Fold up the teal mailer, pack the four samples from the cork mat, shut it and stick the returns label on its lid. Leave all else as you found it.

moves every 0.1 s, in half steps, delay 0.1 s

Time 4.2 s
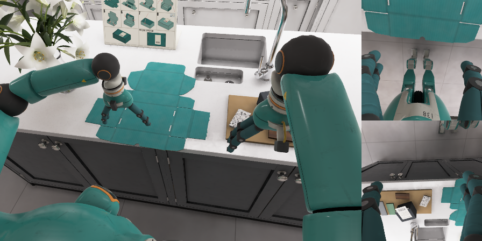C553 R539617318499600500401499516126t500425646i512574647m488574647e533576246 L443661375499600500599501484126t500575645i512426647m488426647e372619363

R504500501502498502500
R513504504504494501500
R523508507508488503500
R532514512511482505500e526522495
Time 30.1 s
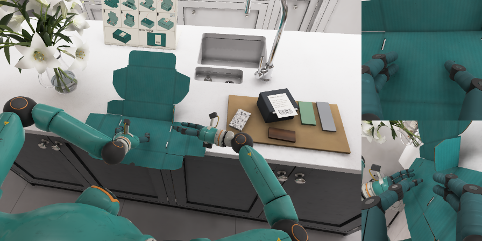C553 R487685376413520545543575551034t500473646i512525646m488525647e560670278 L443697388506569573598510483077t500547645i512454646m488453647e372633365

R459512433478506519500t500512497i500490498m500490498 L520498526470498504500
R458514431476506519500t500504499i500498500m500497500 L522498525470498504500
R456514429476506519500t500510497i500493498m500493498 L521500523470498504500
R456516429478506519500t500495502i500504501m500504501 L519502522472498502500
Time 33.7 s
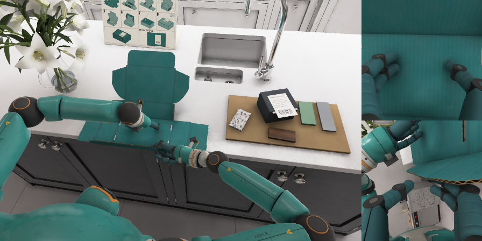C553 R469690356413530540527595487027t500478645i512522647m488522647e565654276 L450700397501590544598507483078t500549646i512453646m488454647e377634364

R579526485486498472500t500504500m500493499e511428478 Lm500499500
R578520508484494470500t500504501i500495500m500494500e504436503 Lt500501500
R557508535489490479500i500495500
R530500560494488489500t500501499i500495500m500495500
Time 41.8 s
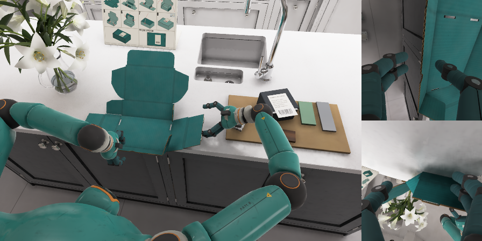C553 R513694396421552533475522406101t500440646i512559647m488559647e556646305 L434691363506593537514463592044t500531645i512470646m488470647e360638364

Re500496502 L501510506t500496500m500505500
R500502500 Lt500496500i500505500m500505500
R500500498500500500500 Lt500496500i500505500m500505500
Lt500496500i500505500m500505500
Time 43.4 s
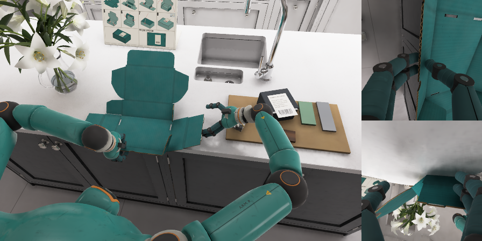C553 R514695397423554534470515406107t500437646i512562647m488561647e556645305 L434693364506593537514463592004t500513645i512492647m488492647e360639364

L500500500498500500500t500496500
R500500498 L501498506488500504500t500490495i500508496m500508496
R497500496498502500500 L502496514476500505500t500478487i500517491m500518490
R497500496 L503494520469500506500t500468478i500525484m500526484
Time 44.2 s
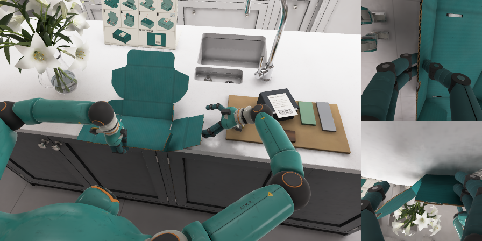C553 R513694395423554534468513406107t500437646i512562647m488561647e557644303 L435691368501600506516494599000t500508644i512495646m488495646e361639364

R499500496496502501500 L502496518467502507500
R500500498498502500500 L502498512478502503500
L501500506492500501500
hold
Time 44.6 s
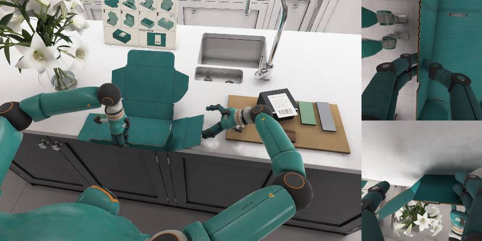C553 R513694394424555534466511406107t500437646i512562647m488561647e557643302 L435690371498599487516513598000t500508644i512494646m488494646e364640365

hold
hold
R498500500
R494496503493500505500t500499500i500502500m500502500
R485488510474502518500
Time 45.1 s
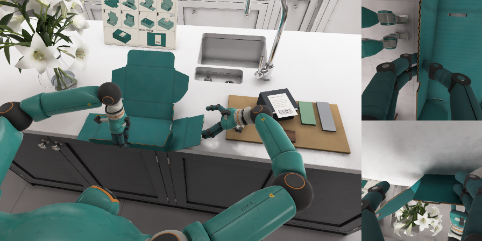C553 R513694394423555534466511406107t500437646i512562647m488562647e557643303 L435690371498599487516513598000t500508644i512494646m488494646e364640365

R476480517461502527500t500497500i500503500m500503500 Lt500471481i500527484
R470478520456500532500
R466482519460498530500t500496500i500504500m500504499
R464488515465496523500t500497500m500504499
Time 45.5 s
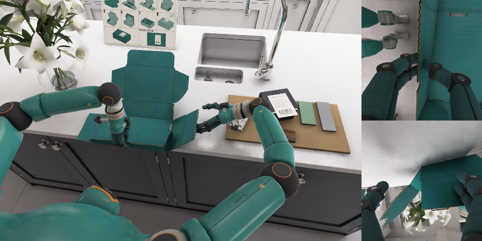C553 R507690398413546520467477408113t500434646i512565647m488565647e548647315 L435690371498599487516513598000t500508644i512494646m488495646e364640365

R461490509470494518500t500495500i500505500m500507499
R459492510474492518500m500507499
R455496508474492518500t500496500i500504500m500508499
R449498509476494517500
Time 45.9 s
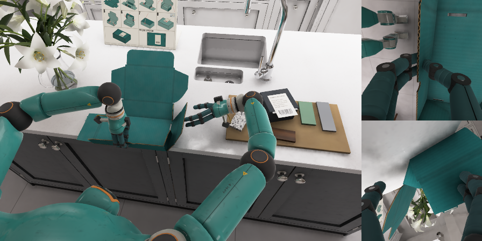C553 R499688400407536506476453415125t500429646i512570647m488571646e537651326 L435690371498599487516513598000t500508644i512494646m488495646e364640365

R444500507478496517500t500497500i500503500m500505500
R442502506480494517500
R441504508484494514500m500501501
R441504510491492511500m500499501
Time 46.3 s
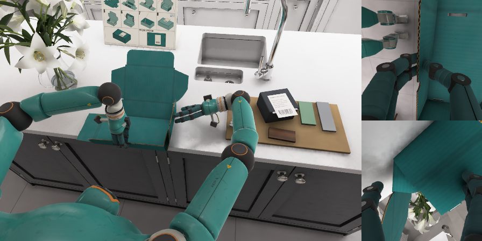C553 R487687401403524497487437423126t500426645i512573646m488578646e526655333 L435690371498599487516513598000t500508644i512494646m488495646e364640365

R451500509499492508500t500501500i500499500m500496501
R470496504t500505502i500496502m500493502
R492496497502500498500t500510503i500492502m500490503 L500500500
R499496496502502498500t500513504i500490503m500489503
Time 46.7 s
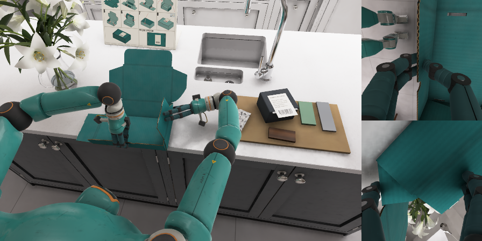C553 R478687402402520492493436424126t500426646i512572647m488574647e522656335 L435690371498599487516513598000t500508644i512494646m488495646e364640365

R499496496502502498500m500491503
R497496496t500509502i500494502m500492502
R497496496502502498500i500495501 Lt500472482i500528483
R497496494t500506501
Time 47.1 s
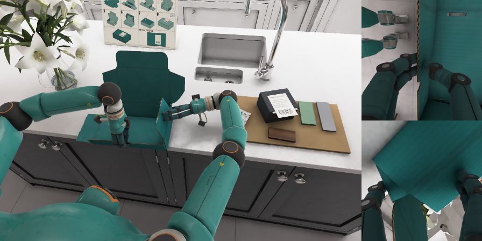C553 R478686401402521493492436423113t500436648i512565649m488566649e527655332 L435690371498599487516513598000t500508644i512494646m488495646e364640365

R497496492i500496500m500496500
R497498492t500506500i500496500m500496500
R495498493t500506500i500496500m500496500
R495498493498502500500t500507500i500496500m500495500
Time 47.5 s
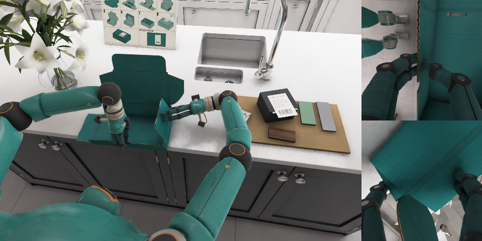C553 R478685399403522494491437423108t500437648i512562649m488563649e531655330 L435690371498599487516513598000t500508644i512494646m488495646e364640365

R497498490t500508500i500495500m500495500
R496498488498502500500t500508500i500495500m500495500
R495498493496502501500t500509500i500494500m500495500
Rt500509500i500494500m500495500
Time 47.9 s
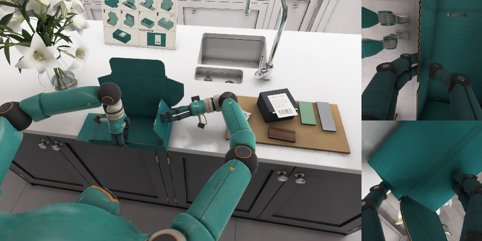C553 R477685397402522495489436424103t500439647i512559648m488559649e534654327 L435690371497599487516514598000t500508644i512494646m488495646e364640365

R496500497t500509501i500494500m500495500
Rt500510501i500493500m500495500
Rt500510500i500493500
Rt500511500i500493500m500495500
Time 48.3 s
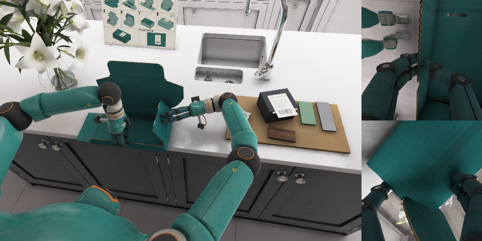C553 R477684397402521495489435425097t500442647i512557648m488555648e535654327 L435690371497599487516514598000t500508644i512495646m488495646e364640365

Rt500510500i500493500
Rt500510500i500492500m500495499
Rt500510500i500492500m500495499 Lt500472483m500528483
R494502499500502498500t500510500i500491500m500495499
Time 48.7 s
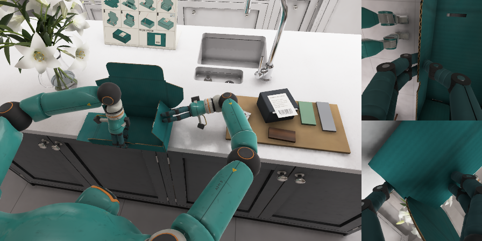C553 R477684397402521495489435425090t500446646i512554647m488552648e535654327 L434691371497599487516514598000t500508644i512495646m488495646e364640365

R485502494501508490500t500511500i500490500m500495500e526478482 L502500498
R478502489502514482500t500511500i500490500m500495500 L501500496
R477500491505514477500t500512500i500490500m500495500
R479506495506512473500t500510500m500497500
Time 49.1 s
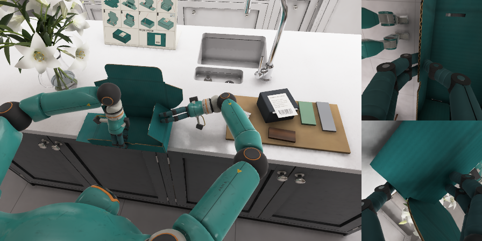C553 R475685396405530503478438425082t500450646i512551647m488546647e542648322 L434691370497599487516514598000t500508644i512495646m488495646e363640364

R484506500508512471500t500505500i500495501m500500499
R484508500508512471500t500502500i500498501m500502500
R486510500510510470500t500499500i500501500m500501500
R490510499513508474500
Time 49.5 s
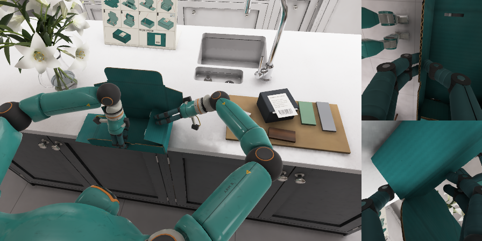C553 R472686396414549513460449424076t500453646i512548647m488545647e545639319 L434690370497599487516514598000t500509644i512495646m488495646e363640364

R494508499508506485500m500499500
hold
hold
hold
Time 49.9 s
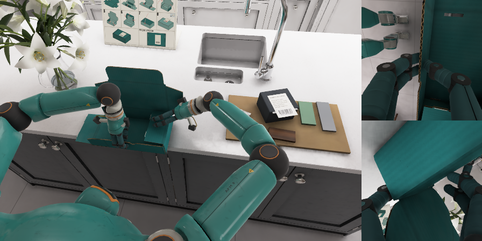C553 R471688396419556518453457423078t500452646i512549646m488545647e546637319 L434690370498599487516514598000t500509644i512495646m488495646e363640364

L502502502t500475485i500524485m500524485
L503502504t500477487i500522487m500522487
Lt500479489i500521488m500521488
R502502500500500498500t500499500i500503500m500502500 L504502503t500480490i500520489m500520489
R506502499499506494500t500498500 Lt500481490i500519489m500519489
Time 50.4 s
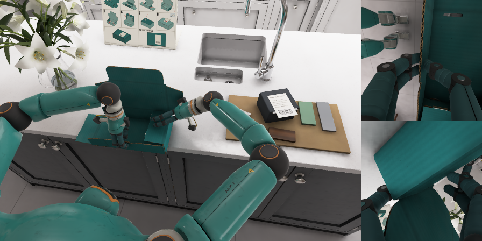C553 R471688396419556518453457423078t500451646i512549646m488545647e546636319 L434690371498599487516514598000t500509645i512495646m488495646e364639364

R510502501497512492500i500503500 Lt500481490i500518490m500518490
R512500498497516490500t500496500i500505500m500504500 L502504502
R512502496494518489500t500498500i500502500m500502500 Lt500482491m500518491
R511502492488524483500t500498500i500502500m500502500
